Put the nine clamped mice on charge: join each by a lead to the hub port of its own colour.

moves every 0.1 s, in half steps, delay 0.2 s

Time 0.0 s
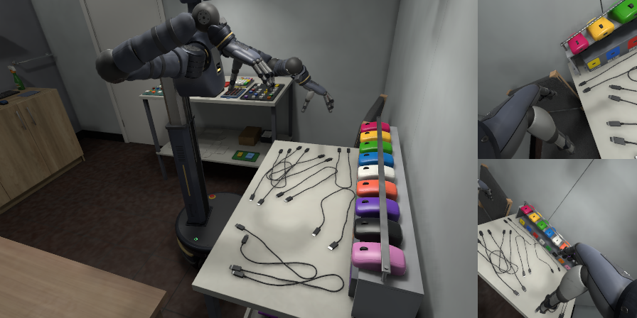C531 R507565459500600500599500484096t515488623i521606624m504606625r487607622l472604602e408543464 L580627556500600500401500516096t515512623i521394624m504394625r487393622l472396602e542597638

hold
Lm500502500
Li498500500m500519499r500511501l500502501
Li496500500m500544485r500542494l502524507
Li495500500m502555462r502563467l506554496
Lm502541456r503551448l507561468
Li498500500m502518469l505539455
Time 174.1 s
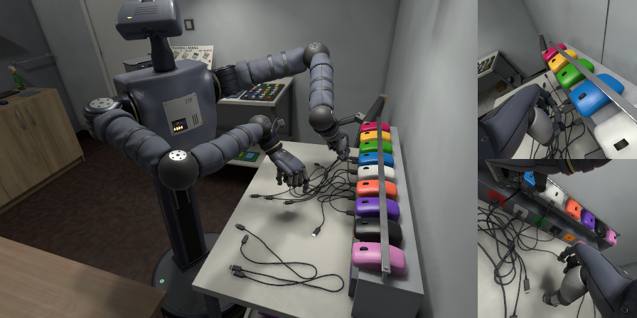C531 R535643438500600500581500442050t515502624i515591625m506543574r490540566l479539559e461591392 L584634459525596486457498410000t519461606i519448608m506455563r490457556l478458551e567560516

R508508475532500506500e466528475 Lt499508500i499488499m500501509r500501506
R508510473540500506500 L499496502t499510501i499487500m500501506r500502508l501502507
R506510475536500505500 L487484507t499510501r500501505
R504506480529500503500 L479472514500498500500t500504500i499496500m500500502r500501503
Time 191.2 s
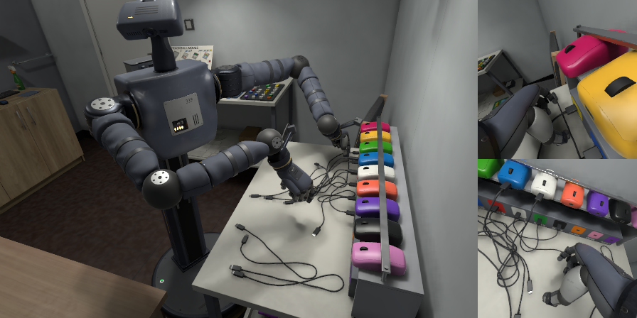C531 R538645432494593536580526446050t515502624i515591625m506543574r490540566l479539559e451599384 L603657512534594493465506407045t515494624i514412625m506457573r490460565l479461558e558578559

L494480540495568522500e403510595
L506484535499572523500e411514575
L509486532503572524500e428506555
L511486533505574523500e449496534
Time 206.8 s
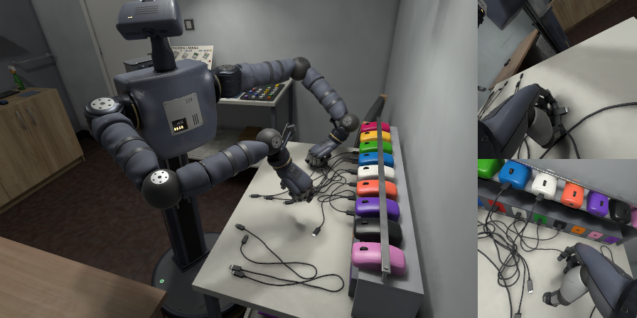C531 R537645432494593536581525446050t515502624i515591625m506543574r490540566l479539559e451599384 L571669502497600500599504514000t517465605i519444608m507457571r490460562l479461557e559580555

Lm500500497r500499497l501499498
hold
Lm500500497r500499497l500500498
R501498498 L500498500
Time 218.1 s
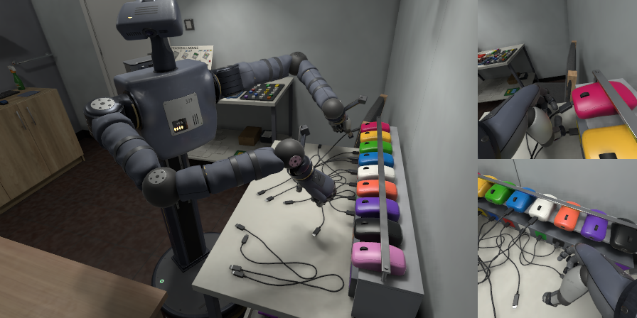C531 R549638420492587548592525471050t515502624i515591625m506543574r490540566l479539559e452598384 L606640514546589500490505401003t517466606i518440608m507457574r490460566l479461559e557575559

Lt500499500i500505500
Lt501498500i501505500
Lt501497500i501505500
Lt500497500
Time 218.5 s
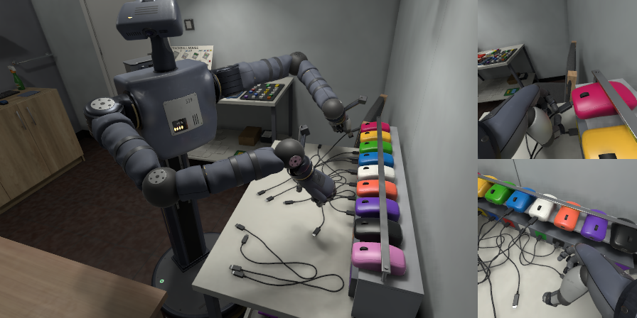C531 R549638420492587548592525471050t515502624i515591625m506543574r490540566l479539559e452598384 L606640514546589500490505401000t517464606i519445608m507457574r490460566l479461559e557575559

Lt500501500i500501500
Lt501493496i501508495m500500499r500500499l500500499
Lt502486492i503514491m500500497r500500497l501500498
Lt502482489i504516488l501500497
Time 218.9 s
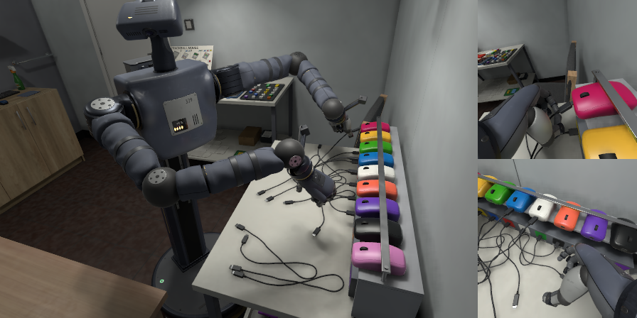C531 R549638420492587548592525471050t515502624i515591625m506543574r490540566l479539559e452598384 L606640514546589500490505401000t517464607i519448609m507457574r490460566l479461559e557575559

Li504516488m500500497r500500497
Lm500500497r500500497l501500497
Lt502484491m500500497
Lm500500497r500500497l500500498
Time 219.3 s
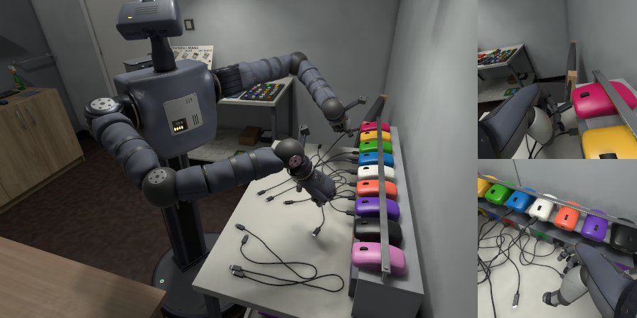C531 R549637420492587548592525471050t515502624i515591625m506543574r490540566l479539559e452598384 L606640514546589500490505401000t518461605i519449607m507457570r491460562l479461556e557575559

Lm500500497r499500497l500500498
Lm500500497
Lm500500497r500499498l500499498
Lm500500497
Lm500499498l500499499
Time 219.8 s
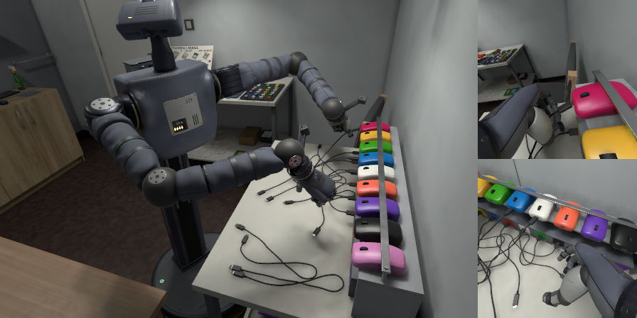C531 R549637420492587548592525471050t515502624i515591625m506543574r490540566l479539559e452598384 L606640514546589500490505401000t518461605i519449607m507456565r490460558l479461553e557575559

L500498500501502504500r499499499l500499499
L501496503503508509500
L502492507504512514500r499499499l500499499
L502490507505514518500r500498499
L503490505504516520500l500499500
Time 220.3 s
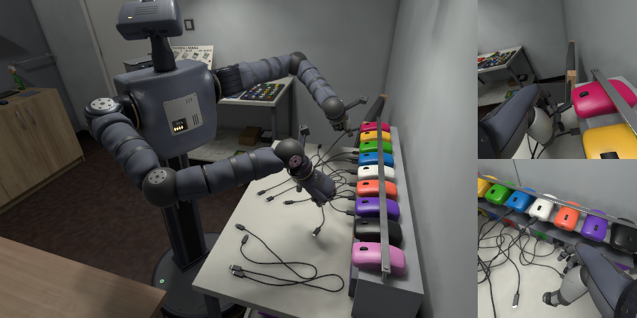C531 R549638420492587548592525471050t515502624i515591625m506543574r490540566l479539559e452598384 L606639515541591500486506401000t518461605i519449607m507456563r490459557l478459551e557575560

L505490506504516520500
L507490504504516520500
L507490504505514518500i503515490
L508492502503512516500
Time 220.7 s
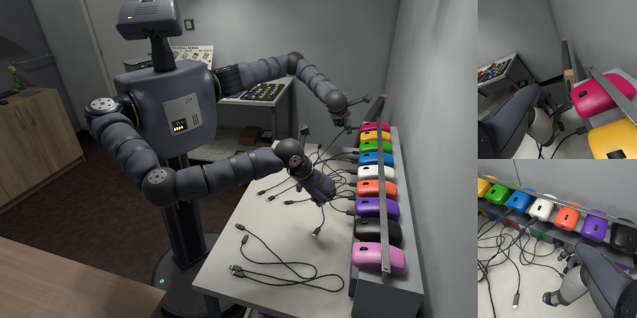C531 R549637420492587548592525471050t515502624i515591625m506543574r490540566l479539559e452598384 L605638516527596499474506404000t518461605i519449607m507456563r490457556l478458551e555576563

L508494500503510511500
L507496498502506507500
hold
L505500497499502502500
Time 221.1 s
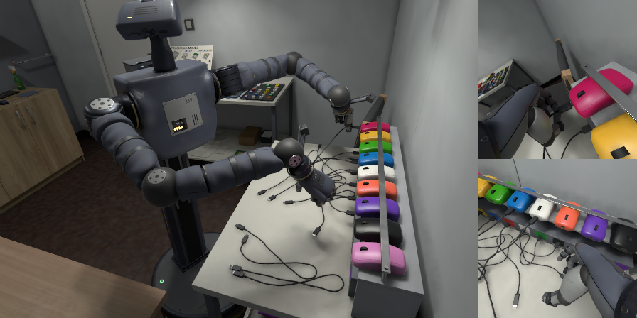C531 R549637420492587548592525471050t515502624i515591625m506543574r490540566l479539559e452598384 L605636517517598500465506406000t518461605i520449607m507456563r490457556l478458551e554576564

hold
hold
L506500495
L507500492
L509500492
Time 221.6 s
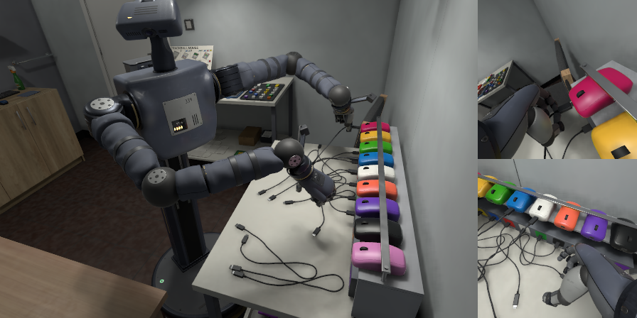C531 R549637420492587548592525471050t515502624i515591625m506543574r490540566l479539559e452598384 L605636517516599499465505407000t518461605i520449607m507456563r490457556l478458551e554576564

L511500493
L512500495
L510500495
hold
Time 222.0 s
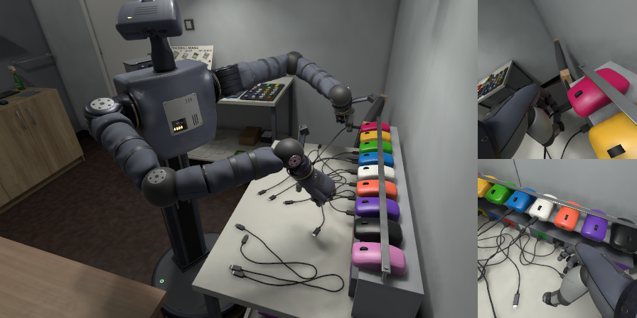C531 R549637420492587548592525471050t515502624i515591625m506543574r490540566l479539559e452598384 L606636516516599499464505407000t518461605i520449607m507456563r490457556l478458551e555576563

hold
hold
R508516513 L504500499t502486492i503513491
R512530527 L500498500t501495498i501503497m499501504r500501504l500500502
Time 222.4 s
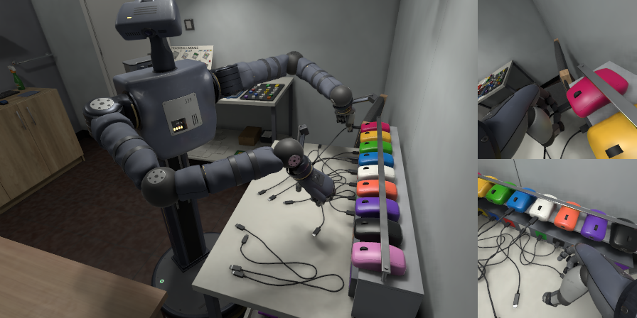C531 R548637420492587548592525471050t515502624i515591625m506543574r490540566l479539559e452598384 L606636516516599499464505407000t518461605i520449607m507456563r490457556l478458551e555576563

R515538534 L500500500t500505501i499491500m499502508r500502508l501502504
R513532531 Lt499509503i498487501m499501508r500501506l501503507
R507520519 Lt500511503i498487501m500500506
L497496501t500507501i499493501m500500502r500500502l500501504
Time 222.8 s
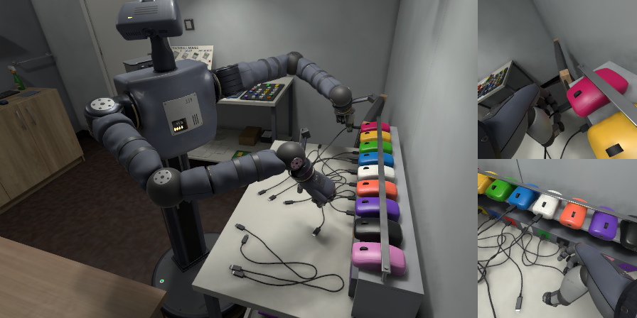C531 R551642424492587548592525471050t515502624i515591625m506543574r490540566l479539559e454600387 L606636516516599499464505407000t518461605i520447607m506457567r490458560l478459553e555576563

L486482504t500502499i500499500m500500502r500500502
L476472511500496500500i500501500m500499502
L462488534501486498500t500499499r500501501
L452516558499476497500r500501501
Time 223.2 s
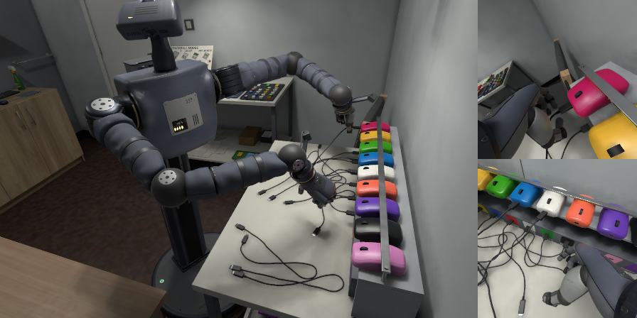C531 R552645427492587548592525471050t515502624i515591625m506543574r490540566l479539559e455601389 L605635517516599499464505407010t518471607i518435608m506457573r490459564l478461559e554576564

L447542569499464497500
L448558565499454496500
L449562549500442494500
L447556527500430492500
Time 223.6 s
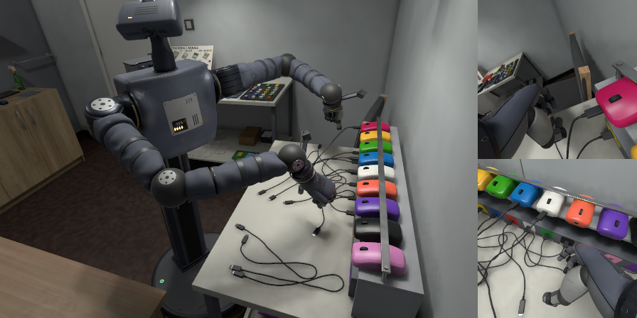C531 R551645427492587548592525471050t515502624i515591625m506543574r490540566l479539559e455601389 L595637527518598501481505402009t518470606i518436608m506456574r490460566l478461559e548579572

L452546506500424492500
L456536493502424492500
L460530487502428492500
L465526485502434494500
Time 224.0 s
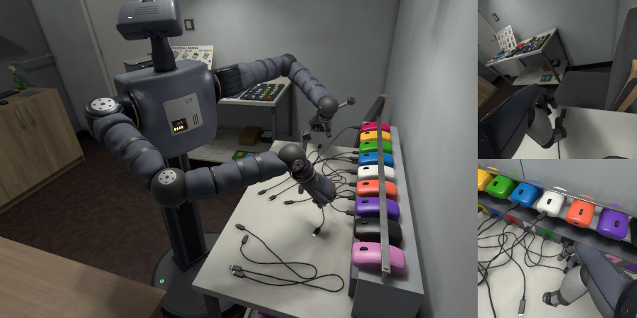C531 R552645427492587548592525471050t515502624i515591625m506543574r490540566l479539559e455601389 L585649535521597511530504405009t518470606i518436608m506456574r490460566l478461559e549579570

L472520489503448497500
L480514492503462497500
L489508494501478498500
hold
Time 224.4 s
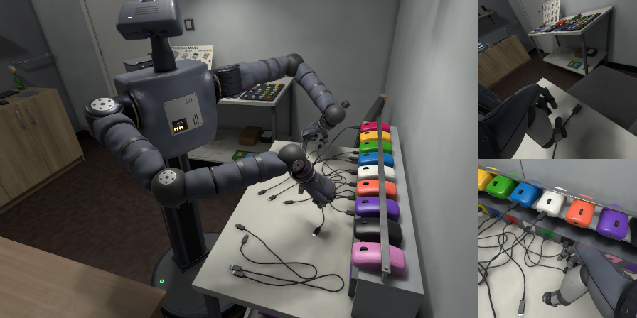C531 R552645427492587548592525471050t515502624i515591625m506543574r490540566l479539559e455601389 L577655532517596523571504430009t518470606i518436608m506456574r490460566l478461559e554578564

hold
hold
L508508513500504500500
L518518524500506500500
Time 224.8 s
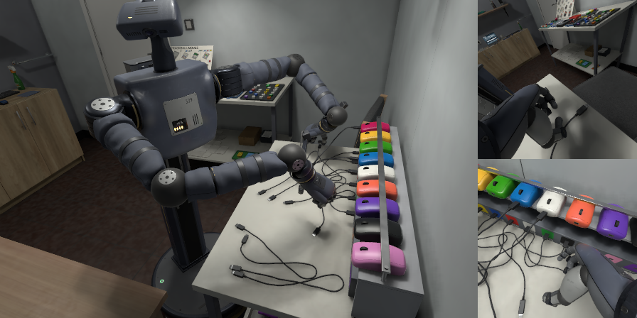C531 R552645427492587548592525471050t515502624i515591625m506543574r490540566l479539559e455601389 L575656532516596525578504437009t518470606i518436608m506456574r490460566l478461559e555578563

L522530530500508500500
L522536530500508500500
L513536519500506500500
L505532506
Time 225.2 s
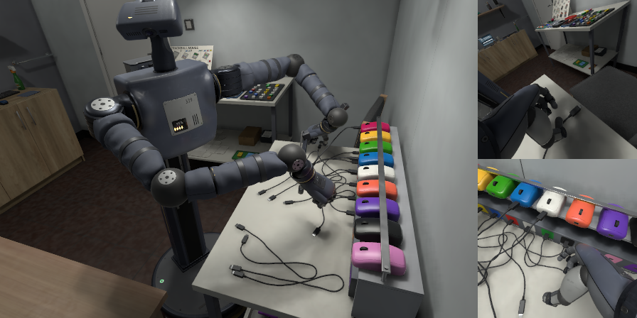C531 R552645427492587548592525471050t515502624i515591625m506543574r490540566l479539559e455601389 L579660536516596525575504434009t518470606i518436608m506456574r490460566l478461559e555578564

L502526501
L500520500
L500518500
L500516500
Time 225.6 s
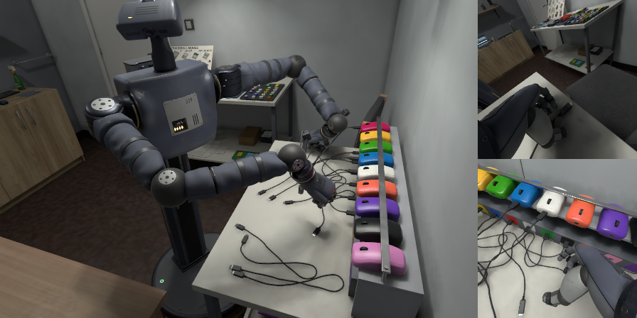C531 R552645427492587548592525471050t515502624i515591625m506543574r490540566l479539559e455601389 L581667539517596524574504433009t518470606i518436608m506456574r490460566l478461559e556579561

L497512501
Lt499501502
hold
Lt497501503
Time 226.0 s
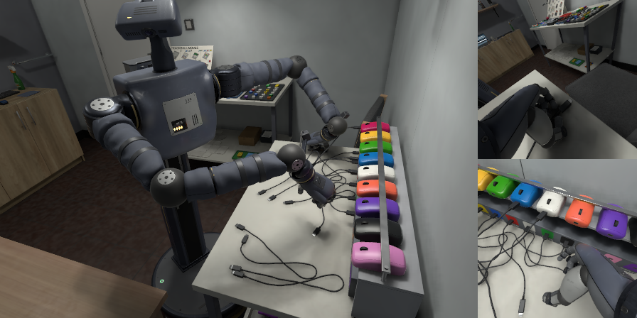C531 R551645427492587548592525471050t515502624i515591625m506543574r490540566l479539559e455601389 L580669538518595524574504432008t519469604i518436607m506456574r490460566l478461559e557579560

Lt498498503i500503501
Lt498497502i500504501
Lt498496501i500504500
Li500505500
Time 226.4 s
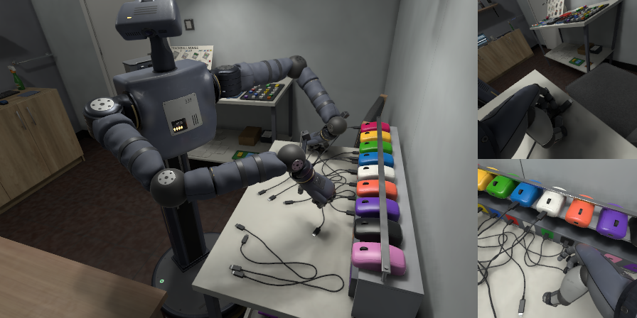C531 R551645427492587548592525471050t515502624i515591625m506543574r490540566l479539559e455601389 L580669538518595524574503432007t519469605i518437608m506456574r490460566l478461559e557579560

Li500505500
Lt499499502
Lt499498502i501504501
Li500504501
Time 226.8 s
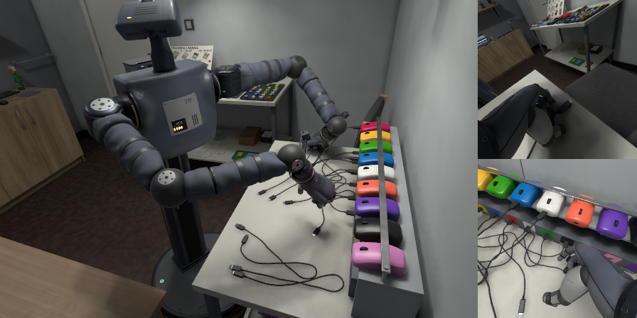C531 R551645427492587548592525471050t515502624i515591625m506543574r490540566l479539559e455601389 L580669538517596524574504433000t519465605i519443607m506456574r490460566l478461559e557579560

Lt499498502
Lt498498501i500504500
Lt499497501i500500501
L501512503
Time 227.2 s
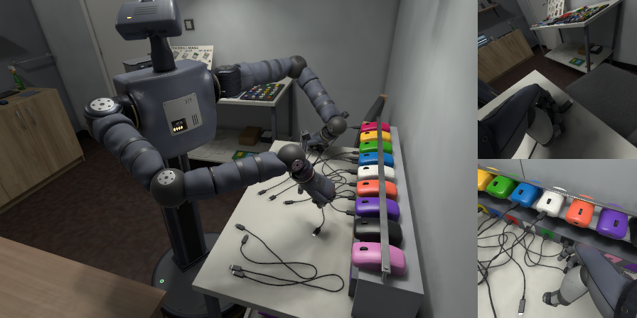C531 R551645427492587548592525471050t515502624i515591625m506543574r490540566l479539559e455601389 L580669538517595524574504433000t519463605i519446608m506456574r490460566l478461559e557579560

Lt499496498i501505497m500500499r500500499
Lt500490494i502512493m500500497r500500497l501499498
Lt501485491i503516489
Lm500500497r500500497l501499497
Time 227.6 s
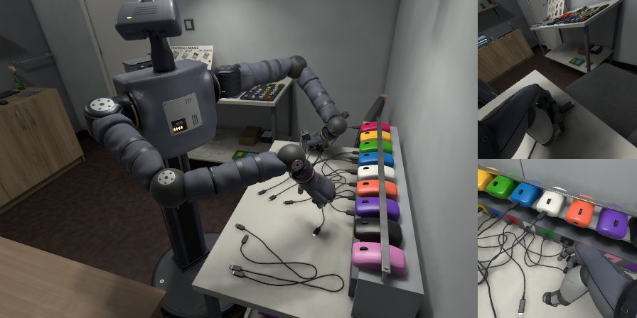C531 R551645427492587548592525471050t515502624i515591625m506543574r490540566l479539559e455601389 L580669538517595524574504433000t519461605i519446607m506456574r490460565l478461559e557579560

Lm500500497r500500497
Lm500500497l500500498
Lm500500497r500500497l500500498
hold
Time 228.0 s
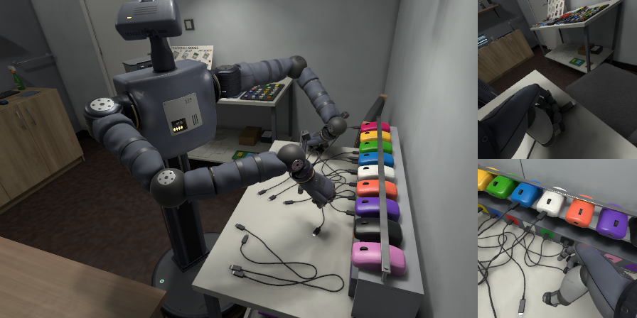C531 R551645427492587548592525471050t515502624i515591625m506543574r490540566l479539559e455601389 L580669538517595524574504433000t519461604i520447607m506456570r490460561l479460556e557579560

Lm500500497r500499497l500499498
hold
Lm500500497r500499498l500499498
hold
Lm500499498r500499499l500499498
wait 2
Lm500500499r499499499
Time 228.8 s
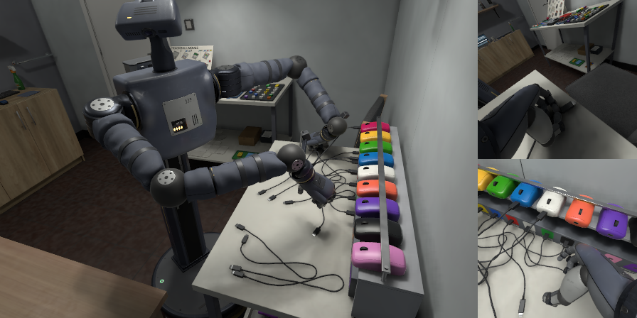C531 R551645427492587548592525471050t515502624i515591625m506543574r490540566l479539559e455601389 L580669538517595524574504432000t519461604i520447607m506455563r490458557l478458551e557579560

hold
Re500498500 Le496510505
hold
Le495512503
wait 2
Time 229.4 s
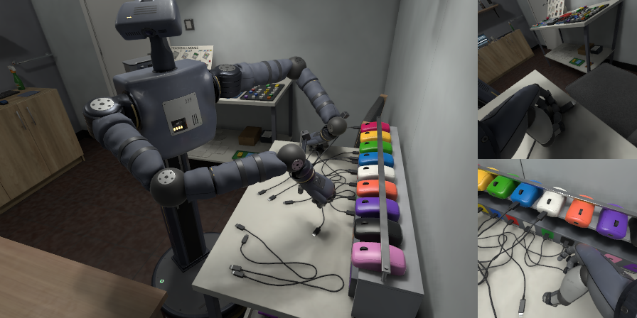C531 R551645427492587548592525471050t515502624i515591625m506543574r490540566l479539559e455601389 L580669538517596524574504433000t519461604i520447607m506455563r490457556l478458551e556580561

Re499500502 Le497510503
hold
Le494512506
Le495514503
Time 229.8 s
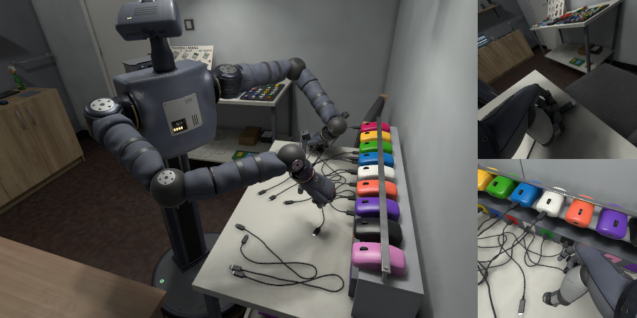C531 R551645427492587548592525471050t515502624i515591625m506543574r490540566l479539559e455601389 L580669538517596524574504433000t519461604i520447607m506455563r490457556l478458551e556582561

hold
Le494510505
Le494512505
hold
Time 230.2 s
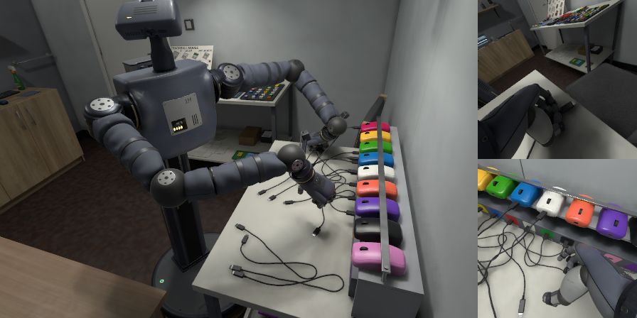C531 R551645427492587548592525471050t515502624i515591625m506543574r490540566l479539559e455601389 L580669538517595524574504433000t519461604i520447607m506455563r490457556l478458551e555584562

Le494514505
hold
Le494516505
Le492522506
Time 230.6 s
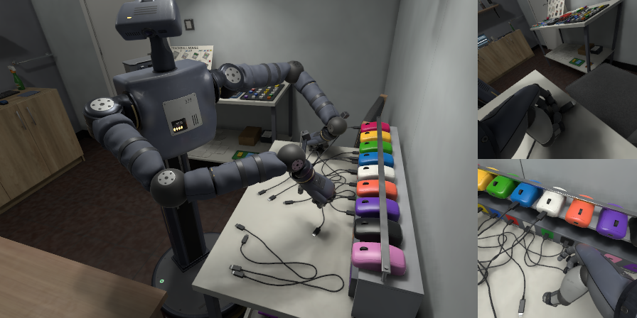C531 R551645427492587548592525471050t515502624i515591625m506543574r490540566l479539559e455601389 L580669538517595524574504433000t519461604i520447607m506455563r490457556l478458551e554585563

hold
Le492520506
Le489526507
Le487530508
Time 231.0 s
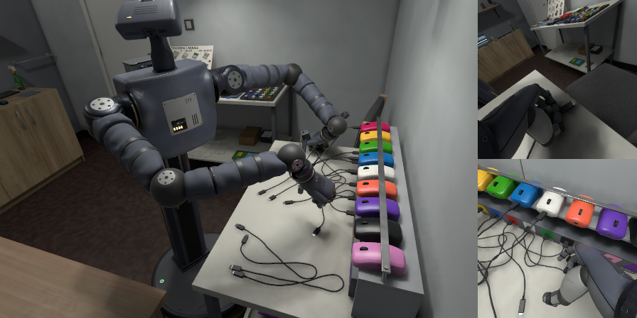C531 R551645427492587548592525471050t515502624i515591625m506543574r490540566l479539559e455601389 L580669538517596524574504433000t519461604i520447607m506455563r490457556l478458551e553588564

Le487532507
L501506503e487530507
L501494503e491510508
L502474501500502500500e500480506
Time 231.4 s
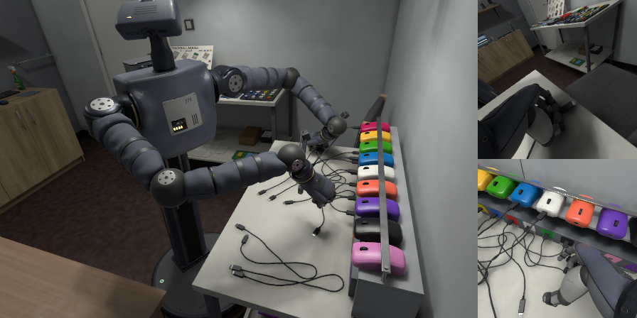C531 R551645427492587548592525471050t515502624i515591625m506543574r490540566l479539559e455601389 L580669538517596524574504433000t519461604i520447607m506455563r490457556l478458551e551593566

L500444494498510499500t501487493i503514491e509446505
L497424484497520501500t500491495i502511494r500499499e511426504
L494414473499532502500t500494497i502508496
L496412465499542502500t500492496i502509495
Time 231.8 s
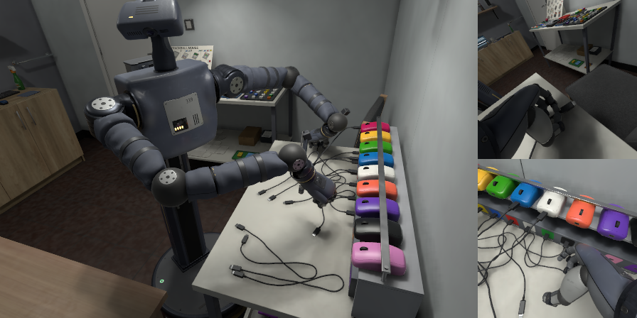C531 R552645427492587548592525471050t515502624i515591625m506543574r490540566l479539559e455601389 L581664538518596523572503430000t519461605i519447607m506455563r490457556l478458551e551589567

L500414460499550504500t500490495i501511493
L502422454498550506500t501488493i499512492e506452489
L506444454499542504500t502489494i502511493e510472482
L510466455499536504500t502492496i502508495e514456469
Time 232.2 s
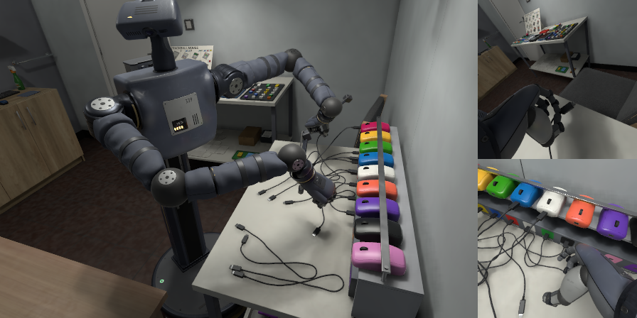C531 R552645427492587548592525471050t515502624i515591625m506543574r490540566l479539559e455601389 L580645531522596516547504412000t517462606i520448608m506455563r490457555l478458551e553571566

L513476452499534504500e517430453
L520480435499538502500e520404424
L527488420499542502500e520406404
R498500499 L533496416499544504500t502490495i502510494e517438411
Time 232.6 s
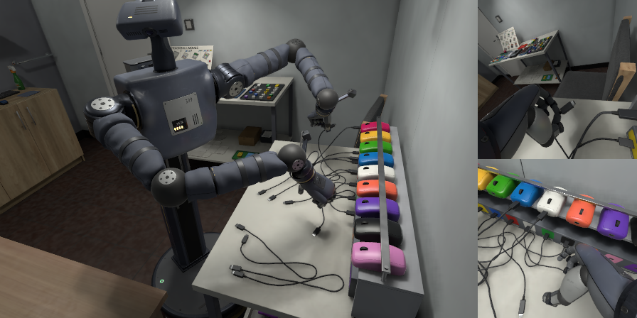C531 R552645427492587548592525471050t515502624i515591625m506543574r490540566l479539559e455601389 L582636520523597509519504402000t517462606i519449608m506455562r490457555l478458551e556561559

L538498420498546506500t502488494i502511493e513468433
L540500446499538504500t503486492i503513491e509490459
L540500473499524502500t503484490i503515489
L528500490500512500500
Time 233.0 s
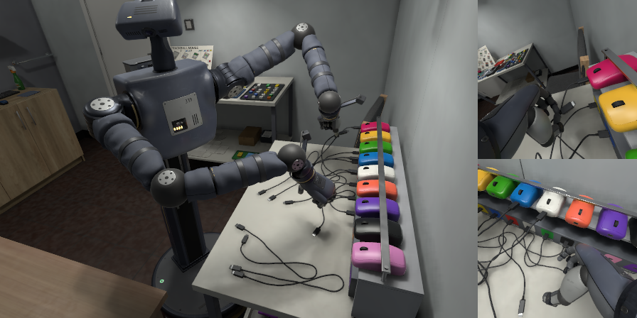C531 R551645426492587548592525471050t515502624i515591625m506543574r490540566l479539559e455601389 L589634502522598501486504401000t517462606i519449608m506455562r490457555l478458551e560546540

Lt502489494i502511493
Lt502491495i502509494
hold
hold
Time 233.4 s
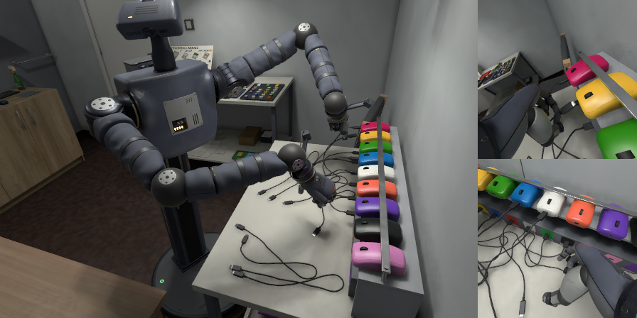C531 R552645427492587548592525471050t515502624i515591625m506543574r490540566l479539559e455601389 L595634498521598499474504403000t517462606i519449608m506455562r490457555l478458551e560545537

L501500503496504507500
L503498503495510515500
L503498503495512517500
L503500503495514517500
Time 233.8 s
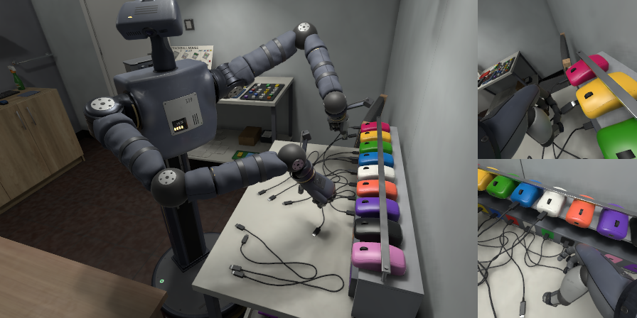C531 R551645427492587548592525471050t515502624i515591625m506543574r490540566l479539559e455601389 L595634498519598498473503404000t517462607i519449608m506455562r490457555l478458551e560546539

L504500501495514517500
L504500501495512515500
L502500501497506510500
hold
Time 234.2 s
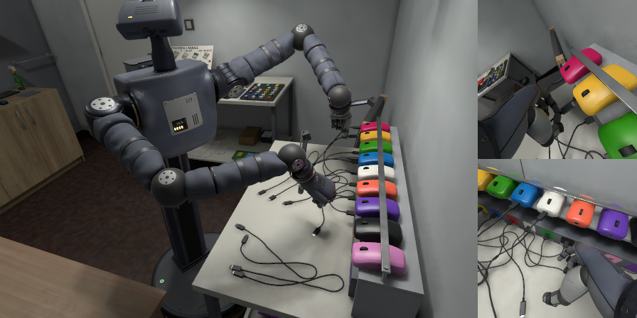C531 R551645427492587548592525471050t515502624i515591625m506543574r490540566l479539559e455601389 L595634498505600492464495407000t517462607i519449608m506455562r490457555l478458551e559548544

hold
hold
L503500499502500501500
L503500497
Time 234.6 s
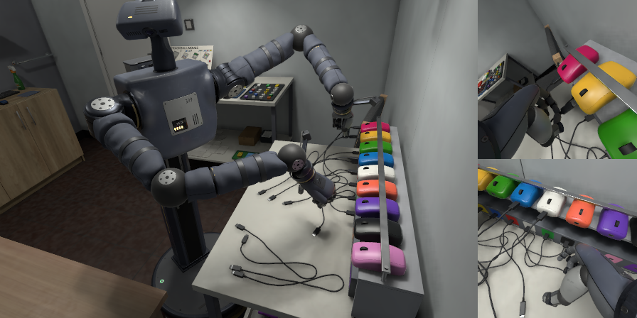C531 R551645427492587548592525471050t515502624i515591625m506543574r490540566l479539559e455601389 L595634499501600491462492408000t517462607i519449608m506455562r490457555l478458551e559548546

L503500497
L503502499
L503500499
L503498499
